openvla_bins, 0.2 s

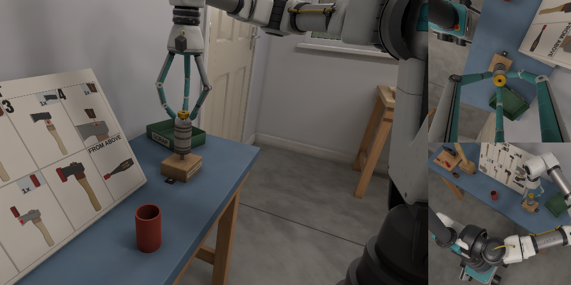R -76 -74 656, -8 90 42, -85 -28 44, 37, tips 0 -25 200, 22 13 199, -22 12 200. Camera 392, 8 -90 -43

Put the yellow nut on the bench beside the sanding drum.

128 128 128 121 202 163 57 128 128 128 128 128 128 128 128 128
